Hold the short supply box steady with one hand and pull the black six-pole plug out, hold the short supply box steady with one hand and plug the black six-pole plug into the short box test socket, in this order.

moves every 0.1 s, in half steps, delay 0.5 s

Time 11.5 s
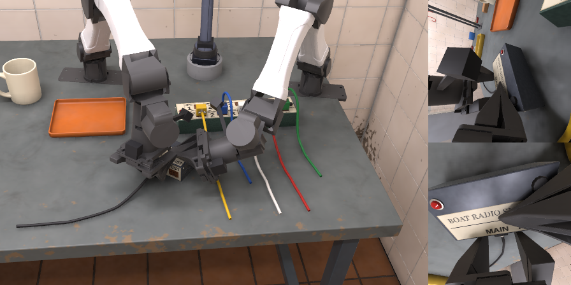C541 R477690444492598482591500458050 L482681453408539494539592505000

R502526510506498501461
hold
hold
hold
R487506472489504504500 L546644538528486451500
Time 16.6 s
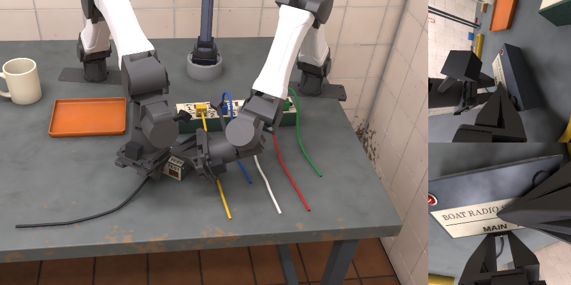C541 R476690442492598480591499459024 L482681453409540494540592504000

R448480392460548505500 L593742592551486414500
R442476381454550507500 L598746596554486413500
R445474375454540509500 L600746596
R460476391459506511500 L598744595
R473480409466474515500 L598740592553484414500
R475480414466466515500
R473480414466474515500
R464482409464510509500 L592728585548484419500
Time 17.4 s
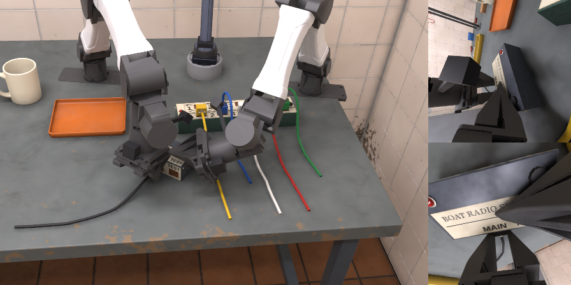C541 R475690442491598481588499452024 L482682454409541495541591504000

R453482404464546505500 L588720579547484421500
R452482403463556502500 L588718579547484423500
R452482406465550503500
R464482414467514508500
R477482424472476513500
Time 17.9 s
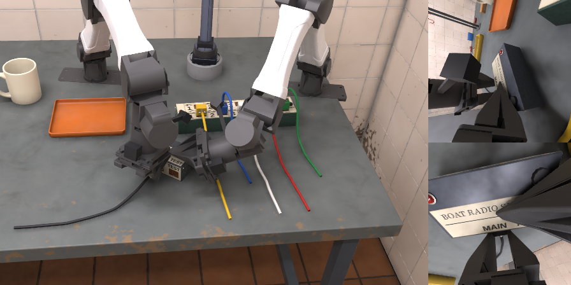C541 R476690442492597479592499462024 L482683454409542496542591505000

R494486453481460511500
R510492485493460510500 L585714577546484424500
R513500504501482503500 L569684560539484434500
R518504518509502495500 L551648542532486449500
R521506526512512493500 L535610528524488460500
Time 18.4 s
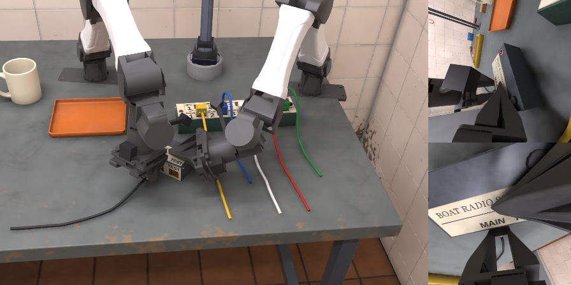C541 R472689436488596475586497449024 L482683454409542496542591504000

R522508533515512492500 L525580517516488472500
R520508532 L523574516515490474500
L523574516
L523576518
hold
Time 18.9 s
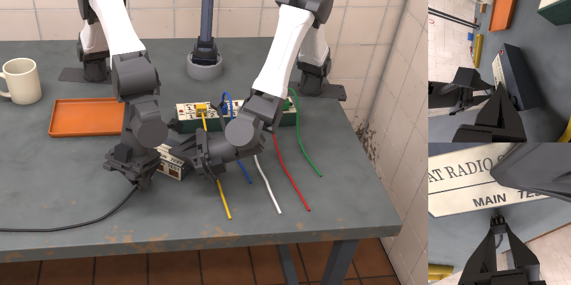C541 R472688434488595470592499460024 L482682454409541495541591504000

hold
R506492505496500500500 L514550513511492481500
R504480500488500501500 L505520507505496489500
R504476500485500504500 L498480499496498498500
R507476499482498505500 L495444491489500504500
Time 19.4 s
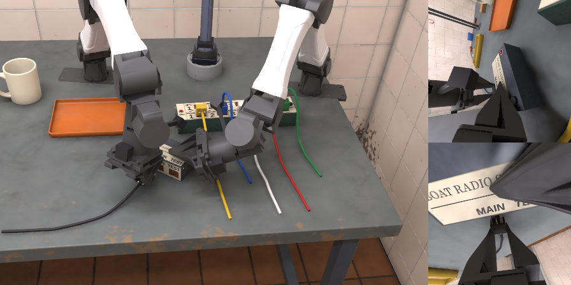C541 R473689437489596475590498456024 L482681453409541495541591503000

R518484486481498506500 L503432484490502506500
R530496475 L517432475492500507500
R539504475488500505500 L528460465496500507500
R545508480495500506500 L538500463503500504500
R550510480 L544532470
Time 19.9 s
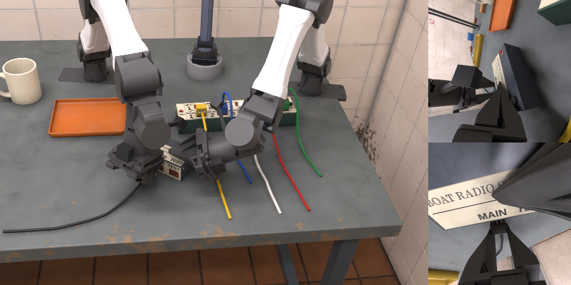C541 R473689439488596475590500456024 L482681453409540495540591503000

R547516485501502507500 L540554486507500499500
R536516500 L525558499510500494500
R524512505 L515552505510498489500
R515496505498504504500 L514550509510496485500
R510478503494504499500 L514558511512494479500
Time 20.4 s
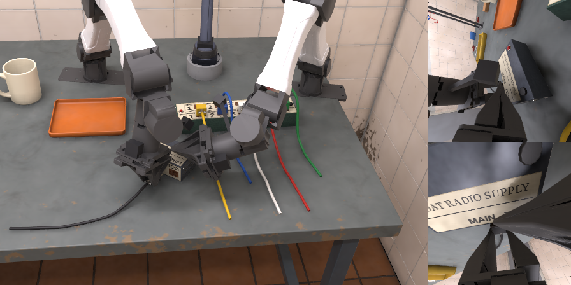C541 R479688435487594468591498458024 L486676449408538492538592502000

R508474502 L519570511514492476500
R508474502492502498500 L522578513515492474500
L522580513
L522578513517492475500
hold
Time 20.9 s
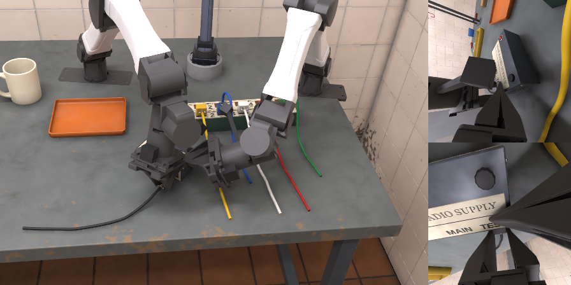C541 R484689435486594469590499457024 L488681447409540492540592504000

hold
R504484502496502500500 L522578515515490474500
R503490504499502502500 L520578514516490472500
R502484510
R500478513
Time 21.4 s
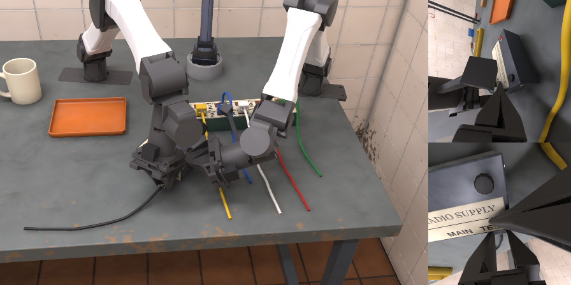C541 R484689436486594469590499457024 L488682447409541492540591504000

R504474511497500501500
R510474507494500499500
R516476517497498496500
R522480528503496495500
R523480531
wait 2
R523496536512490497500
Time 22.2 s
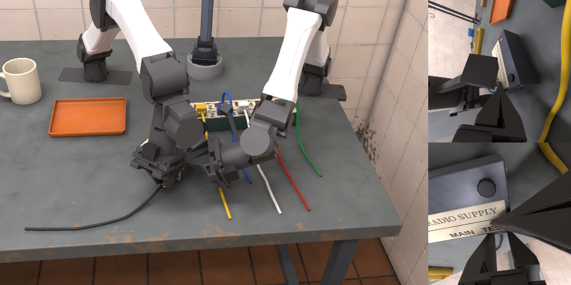C541 R484689436485594470590500457024 L488682448409541492541591504000

R522508537519484498500
R521510535517490497500
R519510529515498496500
R521510530515494496500
R522510533515488496500
R520510528513494495500
R519510525512500495500
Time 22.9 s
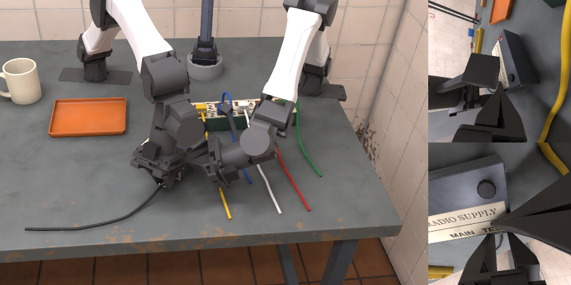C541 R484689437486594469590500457024 L488682448409541492541591504000

R519510525512498495500
R520510528513494495500
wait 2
R528506552521492494500 L546644529525484450500
R536502577529494492500 L568700542531478431500
R546506611542504487500 L580722541532474420500
R555508643554512484500 L589734537530470415500
R561508659560512482500 L589734532
R565508672565502481500 L590732530528468416500
R573506684570470480500
R578504696574442480500
R579504699574434480500 L590730530
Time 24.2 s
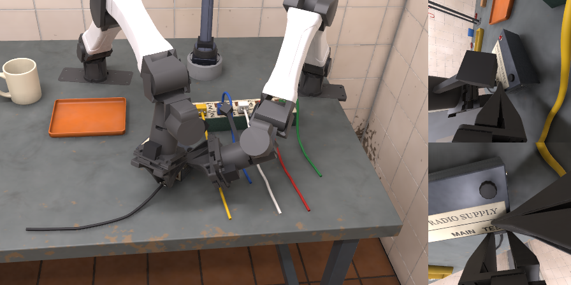C541 R485689438486595471590500457024 L488682448409542493541591504000

R575504697574442480500
R565506683569476482500
R555508669567512481500
R553508666564522482500
R555508669566516483500
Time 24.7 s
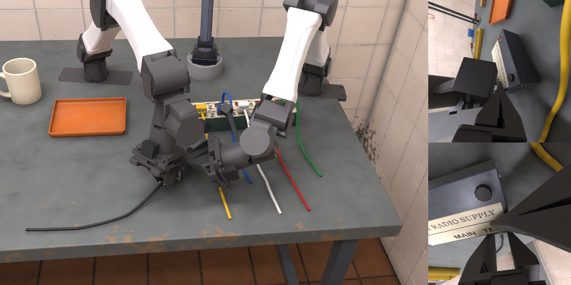C541 R486689439486595472589500455024 L488683448410542493542591504000

R563506682569482482500
R572502695573448482500
R573502698574440480500
R572502695573446482500
R563506682569480482500
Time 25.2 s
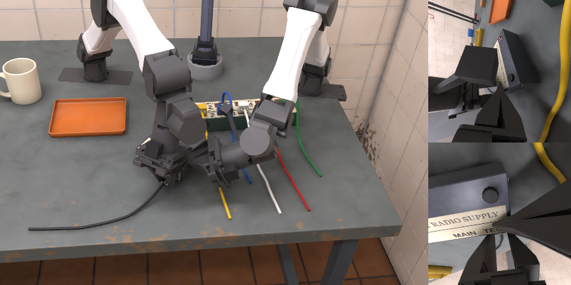C541 R486689439486595472590500456024 L488683448410542492542591504000

R554508668566514483500
R551508665564522482500
R554508668566516483500
R563504682569482482500
R570502694573448482500
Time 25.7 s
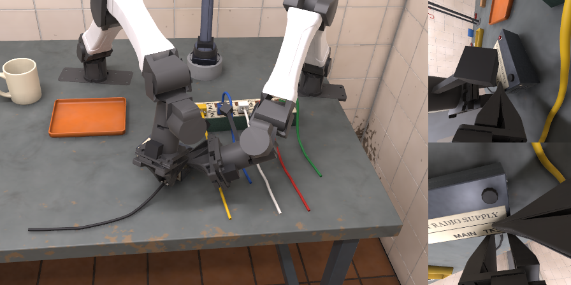C541 R486689439487595471592500461024 L488683448410542492542591504000

R572502700573440482500
R571502697573446482500
R562504684570480483500
R553506670566514483500
R552506668564522482500
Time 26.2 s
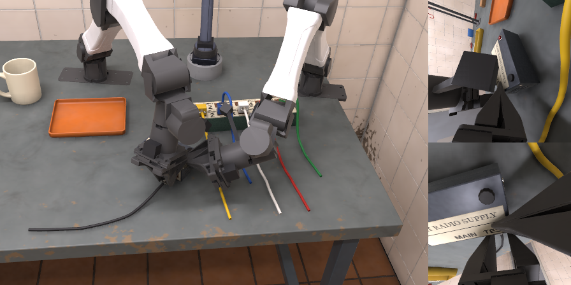C541 R486689439486595472589499454024 L488683448410542492542591504000

R554506668566516483500
R563504682569482482500
R572502695573448482500
R574502700575440483500
R573502698573446482500
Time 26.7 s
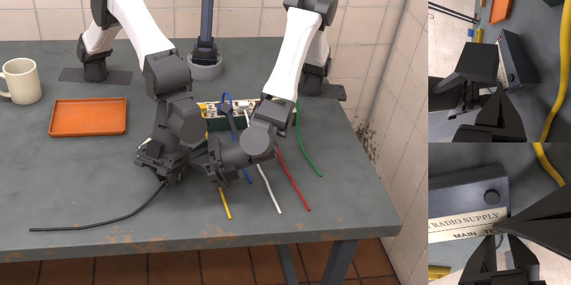C541 R486689439487595471591500460024 L488683448410542492542591504000

R565504683570478483500
R557506670566514483500
R555506667566522483500
R557506670566516483500
R566504684569482482500
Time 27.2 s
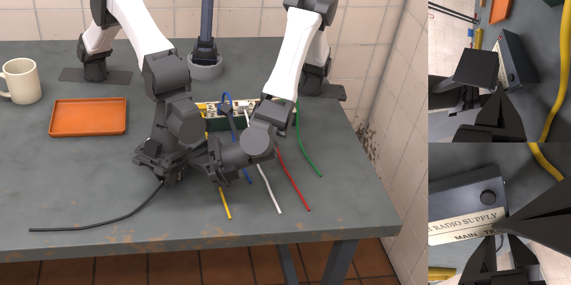C541 R487689440487595471591500459024 L488683448410542492542591504000

R573502698573448482500
R575502701573440482500
R573504698573446482500
R564504684570478483500
R555506671566512483500
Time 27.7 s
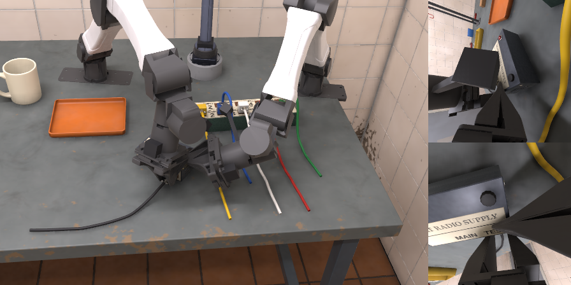C541 R486689440487595472589499454024 L488683448410542492542591504000

R555506667564520482500
R555506669566514483500
R564504684569482482500
R571502697573450482500
R570504694570456483500
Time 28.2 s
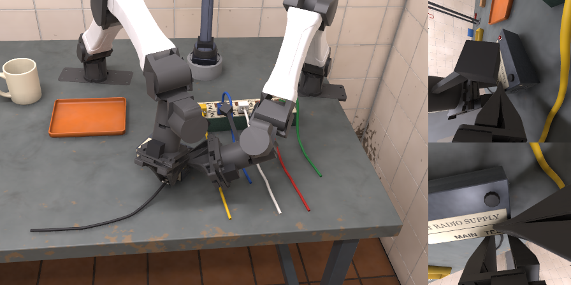C541 R487689440488595471592500461024 L488683448410542492542591504000

R566504684568470484500
R556504663561480485500 L588732534531470417500
R546504634550486489500 L584724537532472420500
R530502586530492493500 L565686532529476436500
R510498534510496498500 L548648530526482451500
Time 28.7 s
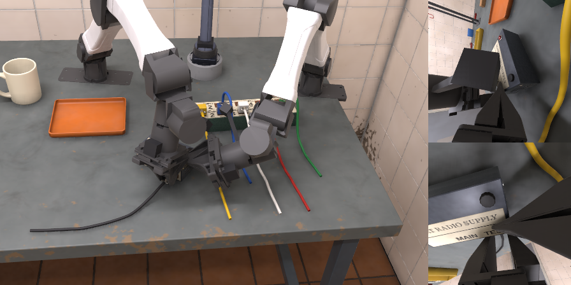C541 R487689440487595472590499456024 L488683448410542492542591504000

R493490492493502501500 L548648539531484450500
R481482462482506505500 L548650548533488450500
R487486476488504503500 L535620533526488461500
R496492498495500502500 L523586516518490471500
R502494505498500499500 L521580512515490474500
L520580514
L520580514
hold
R504494511501498498500 L525594517519488469500
R517498544513494495500 L550650529525484448500
R533504583529492492500 L578708540533478427500
R546506620544500488500 L588730538532474420500
R555510651556510485500 L592738534530470415500
R561510668563510484500 L592736529
R565508681569502482500 L590734530528468416500
R572506695574472480500
R576504709579444480500
R577502711579438480500
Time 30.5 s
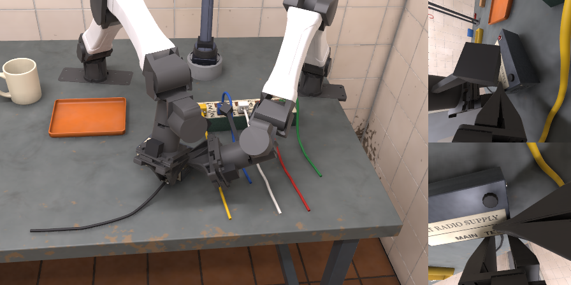C541 R486689439487595470590499457024 L488682448410542493542591503000

R575502708578442482500
R566504693573476482500
R559506680569504482500
R562504684570498483500
R564504689571486481500
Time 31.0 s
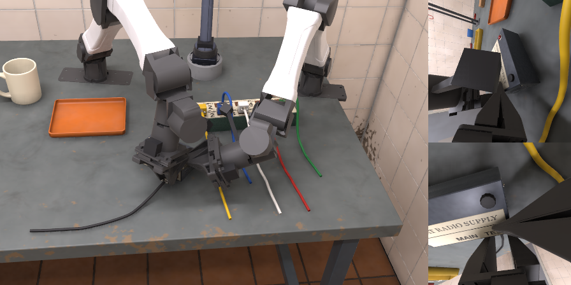C541 R487689440486595472589499455024 L488683448410543493543590503000

R558504668563480484500 L591732533530470417500
R550504640553482488500 L587724536530472419500
R530500586530486493500 L567686531527476435500
R509494531510494498500 L551648527525482450500
R491486487492500503500 L550650540531484450500
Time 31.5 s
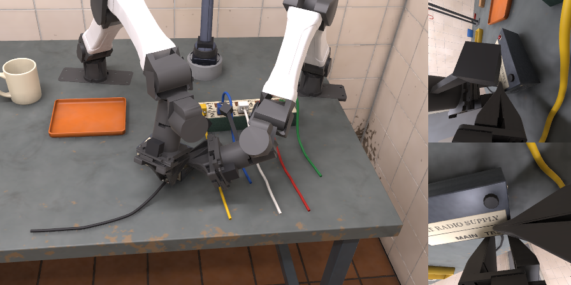C541 R487689440487595471590500457024 L488683448410543492543590503000

R479478456481504506500 L552652550533486450500
R486480469485502504500 L540620533526488459500
R496484489495498502500 L530586517518490471500
R502486496498496499500 L525576512515490474500
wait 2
R503486499498496499521 L521570512514490476500
L515558510512492479500
L510540507510494485500
R502484496 L505516504506496492500
R499466493496498498500 L503480499498500499500
R496448489495500497500 L508444497493502505500
R495438491496500498500 L527432504
R495434491501500498500 L549424513496502505500
R495432496504500500500 L575410519496504505500
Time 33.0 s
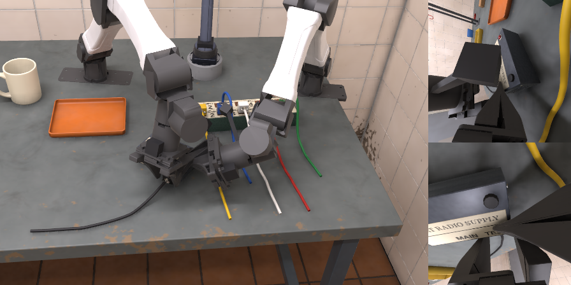C541 R485689439485594470590500456045 L488681448409541492541591501000

R493436501 L600408522498504504520
R488442505509500504500 L608412519499504502500
R485456513 L602418519499504502529
R483472516 L583432521499506502500
R485486517 L560446523
R485496517 L537460520
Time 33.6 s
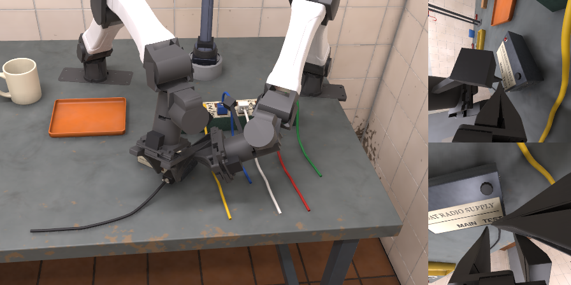C541 R486680437487594467590497456045 L493673447409539490540592499000

hold
hold
L504470506
hold
hold
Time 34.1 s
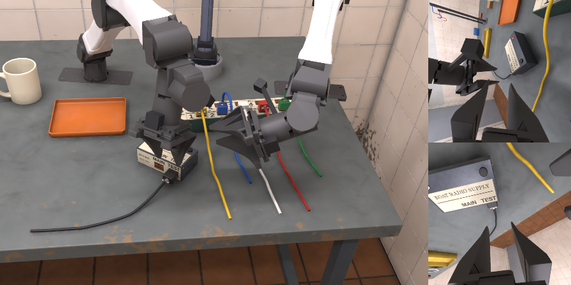C541 R486670437486594468590498456045 L508662447409539489540592498040

hold
hold
hold
hold
hold
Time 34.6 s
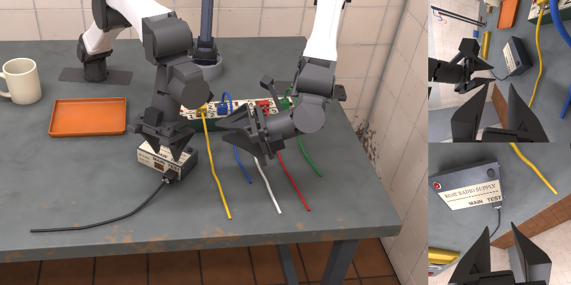C541 R485670438485594470590500456045 L509663449409540491540591500040

hold
hold
hold
hold
hold
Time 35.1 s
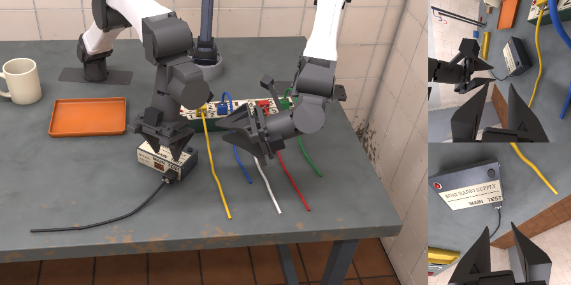C541 R485670438485594470590500456045 L509663449409540491541591500040

hold
hold
